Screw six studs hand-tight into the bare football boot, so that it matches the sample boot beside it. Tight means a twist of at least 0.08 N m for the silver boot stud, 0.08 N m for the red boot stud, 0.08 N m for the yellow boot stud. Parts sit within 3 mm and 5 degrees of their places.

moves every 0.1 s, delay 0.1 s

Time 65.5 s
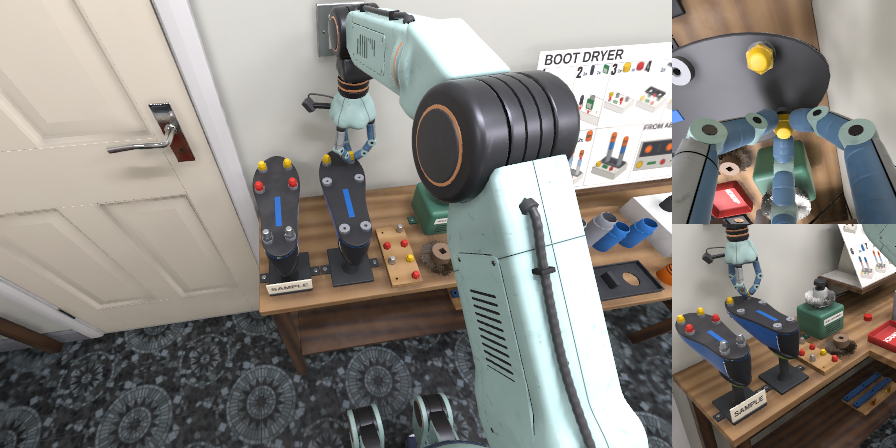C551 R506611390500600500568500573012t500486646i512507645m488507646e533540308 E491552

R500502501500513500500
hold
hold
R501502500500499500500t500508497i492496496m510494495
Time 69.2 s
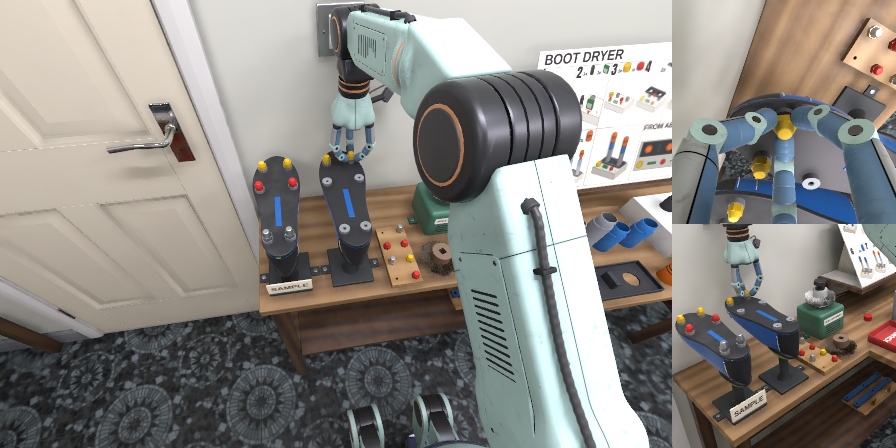C551 R507611390500600500507500400015t500486647i514507648m486508648e533539307 E491552

R500500500500525500500t500505496i491495494m511494494
R500501500500545500500t500507496i489494494m513493494
R500500500500553500500i489495494m512493494
R500499500500555500500t500508496i488494493m512492493
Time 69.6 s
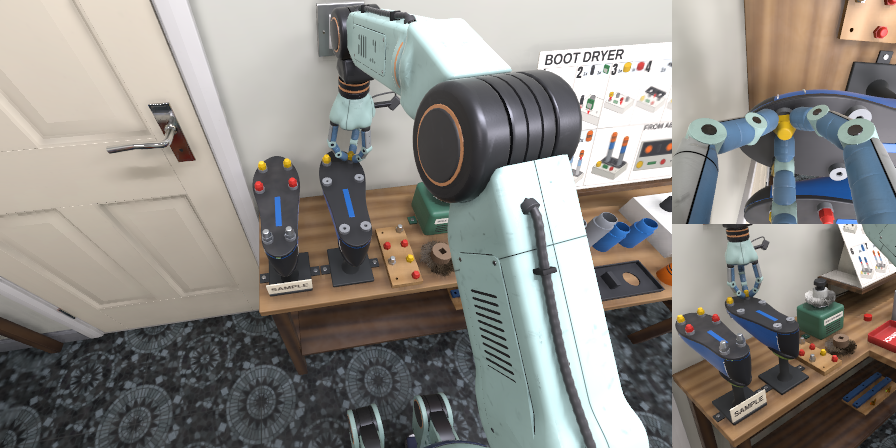C551 R507611390500600500462500407013t500486646i513506646m488507647e533539308 E491552

R500500500500556500500t500509495i486494492m513492492
R500500500500556500500t500510495m514491492
R500500500500555500500
R500499500500555500500
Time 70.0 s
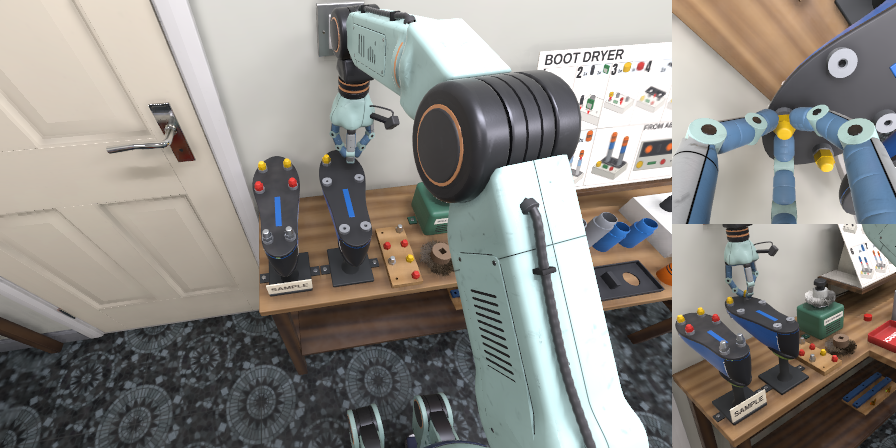C551 R507611390500600500406500466012t500486646i513506646m488507647e533539308 E491552

R500499500500555500500i486494492
R500500500500556500500
R500500500501555500500
R500499500501555500500
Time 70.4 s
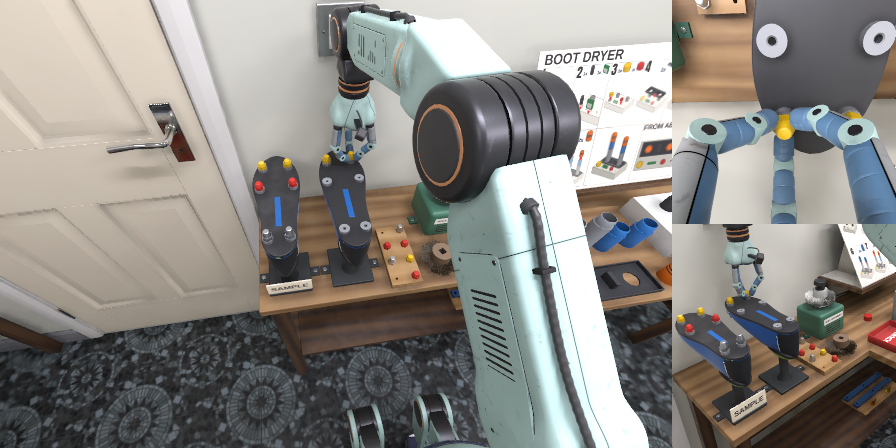C551 R507611390500600500411500546012t500486646i513506646m488507647e533539308 E491552

R500499501500555500500
R500500501500555500500
R500500500500555500500
R500499500500556500500
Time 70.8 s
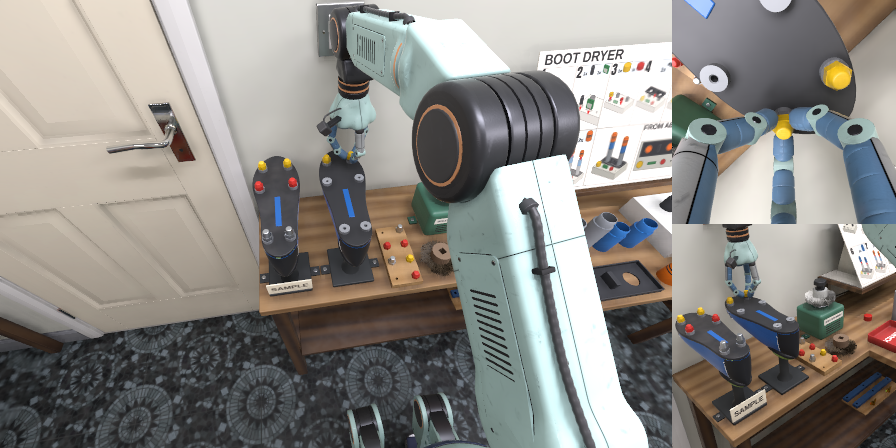C551 R507611390500600500474500596012t500486646i513506646m488506647e533540308 E491552

R500500500501555500500
R500500500501555500500
R500499501501556500500
R500499501500552500500
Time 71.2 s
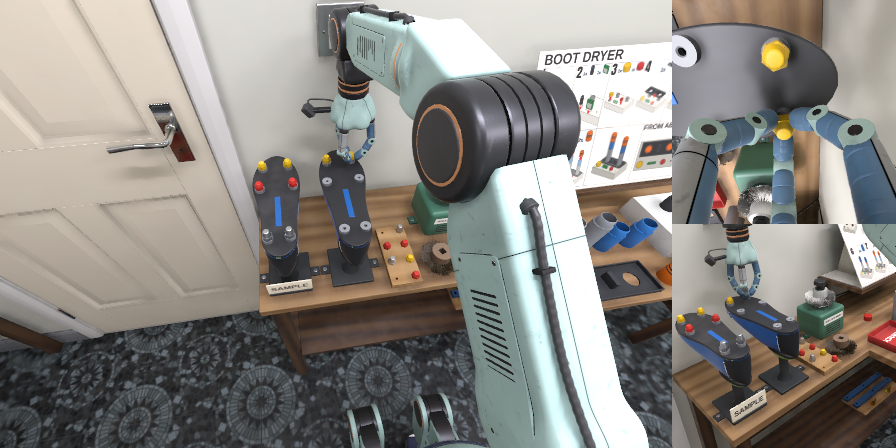C551 R507611390500600500553500585012t500486646i513506646m488506647e533539308 E491552

R500500500500533500500
hold
hold
hold
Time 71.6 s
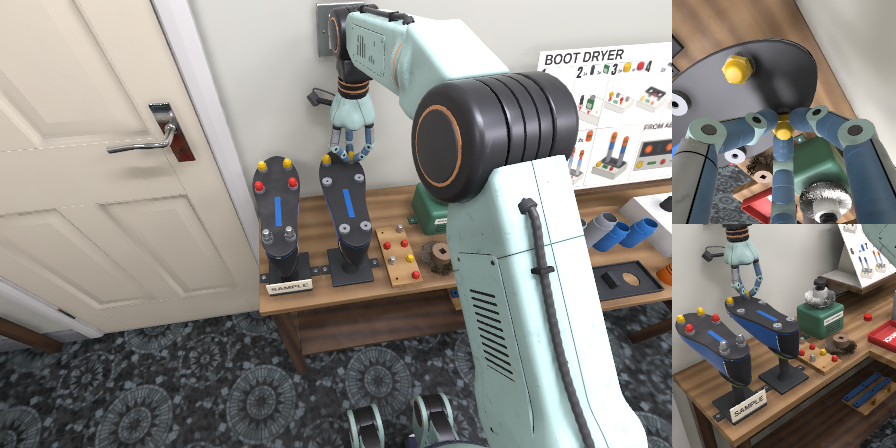C551 R507611390500600500582500558012t500486646i512506646m488506647e532540308 E491552

Rt500505498i493497497m507496497
R500499501500498500500t500499500i499500500m501500500
R500499501500493500500t500498500i502501500m498501500
R500500500500487500500t500496500i504502500m497502500
R500500500500471500500
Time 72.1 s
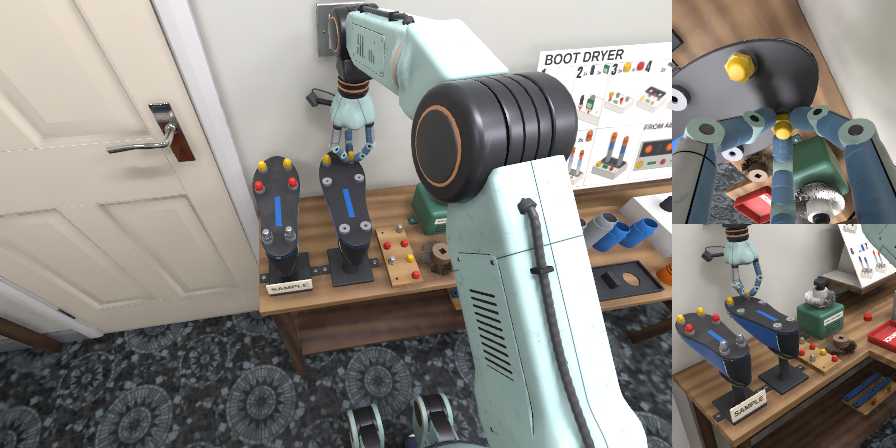C551 R507611390500600500577500564016t500484646i514507646m486507647e532540308 E491552

R500500500500455500500i502501500
R500500500500447500500i501501500m498502499
R500500500499446500500t500499500i501501500
R500500500499445500500
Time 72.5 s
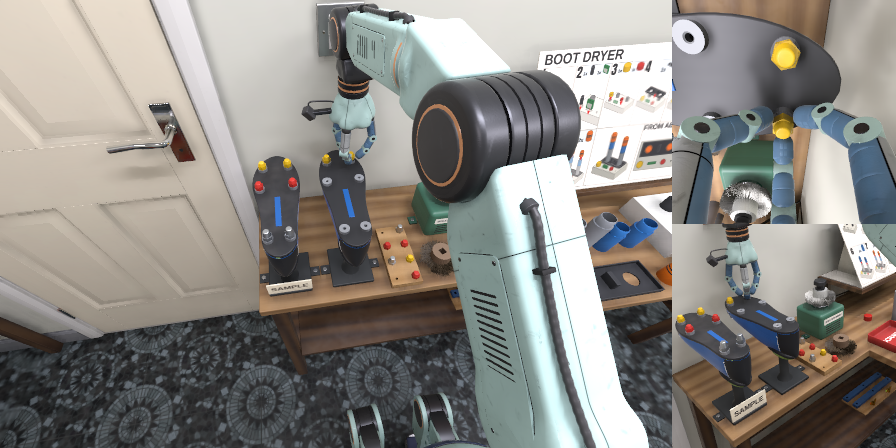C551 R507611390500600500521500598021t500481646i516508646m484509647e533539307 E491552

R500501500499446500500i501501500m499501500
R500500500500445500500
R500500500500445500500
R500500500499445500500
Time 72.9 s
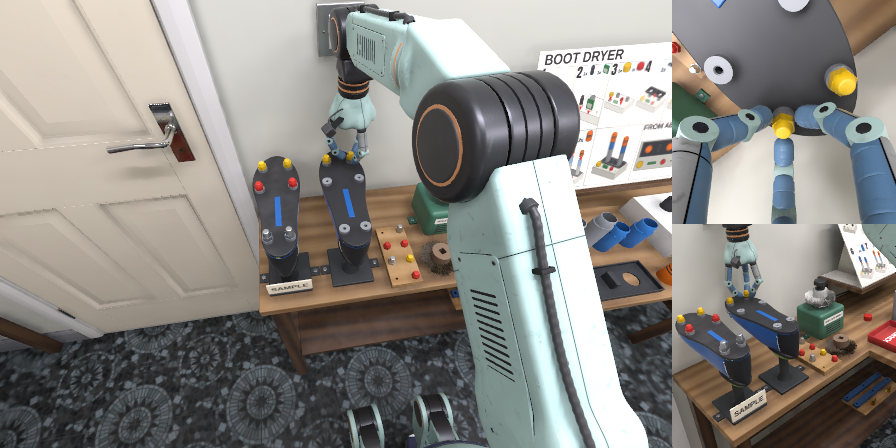C551 R507611390500600500443500582023t500480646i517509646m483510646e533540308 E491552

R500500500499446500500
R500500500500445500500
R500500500500445500500
R500500500500446500500
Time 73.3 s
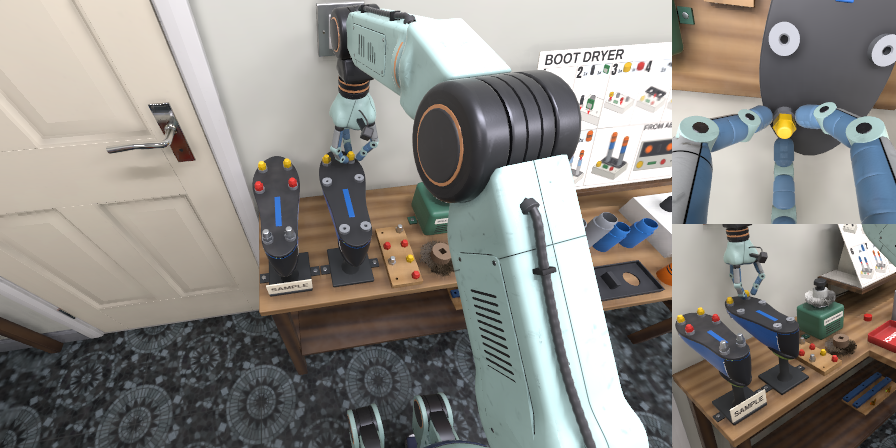C551 R507611390500600500401500516024t500480646i517509646m483510646e533539308 E491552

R500500500499445500500
R500500500499446500500
R500500500500446500500
R500500500500445500500
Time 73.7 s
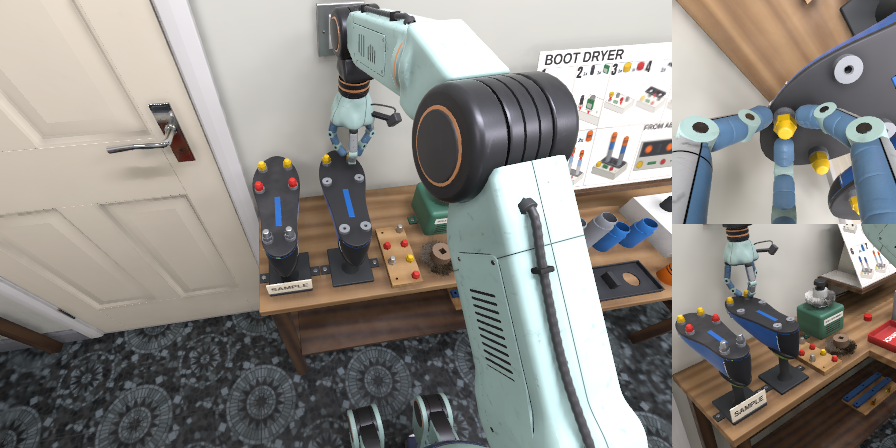C551 R507611390500600500421499439024t500480646i517509646m483510646e533540308 E491552

R500500500500445500500
R500500500500445500500
R500500500500449500500
R500500500500468500500
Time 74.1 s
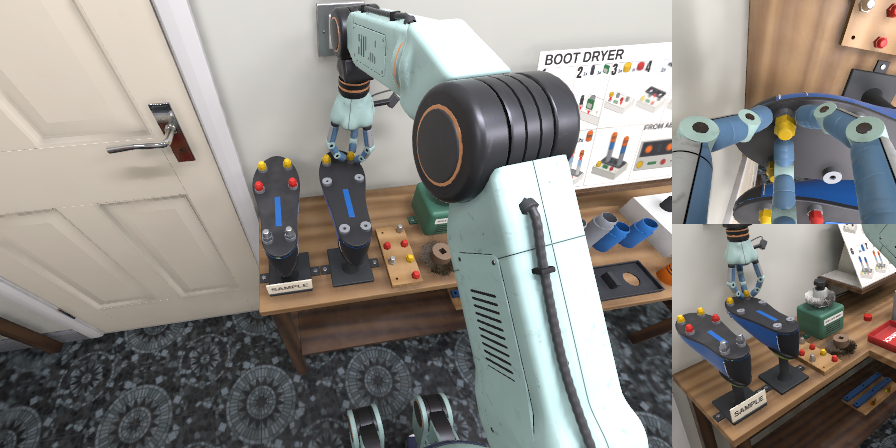C551 R507611390500600500490500400024t500480646i517509646m483510646e533540308 E491552

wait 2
R500500500500500500500
hold
Rt500505500i496498500m504498500
hold
